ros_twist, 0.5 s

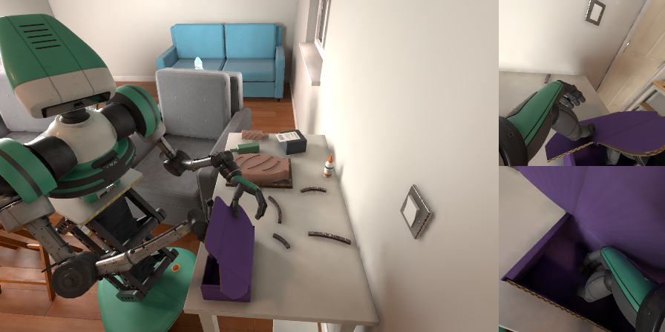R 524 16 20, -15 -5 -99, 91 39 -16, 25, tips 15 27 124, 21 67 125, 4 67 125, -12 68 122, -28 70 109. L 551 109 159, 31 -76 -57, -94 -33 -6, 48, tips 19 -14 124, 21 -77 125, 4 -78 125, -13 -78 122, -28 -80 109. Base. Camera 823 -408 803, -36 71 -61, 90 44 -2

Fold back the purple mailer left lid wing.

right_twist: {linear: {x: 0.000, y: 0.000, z: 0.000}, angular: {x: 0.00, y: 0.00, z: 0.00}}
right_gripper: {position: 0.033}
right_thumb: {thumb_x: 0.000, thumb_y: 0.000, thumb_z: 0.000}
right_index: {index_x: 0.000, index_y: 0.000, index_z: 0.000}
right_middle: {middle_x: 0.000, middle_y: 0.002, middle_z: 0.000}
right_ring: {ring_x: 0.000, ring_y: 0.000, ring_z: 0.000}
right_little: {little_x: 0.000, little_y: 0.000, little_z: 0.000}
left_twist: {linear: {x: -0.021, y: 0.063, z: 0.001}, angular: {x: 0.00, y: 0.00, z: -0.02}}
left_gripper: {position: 0.054}
left_thumb: {thumb_x: -0.006, thumb_y: -0.002, thumb_z: 0.000}
left_index: {index_x: 0.000, index_y: 0.000, index_z: 0.000}
left_middle: {middle_x: 0.000, middle_y: 0.000, middle_z: 0.000}
left_ring: {ring_x: 0.000, ring_y: 0.000, ring_z: 0.000}
left_little: {little_x: 0.000, little_y: 0.000, little_z: 0.000}
cmd_vel: {linear: {x: 0.000, y: 0.000}, angular: {z: 0.000}}
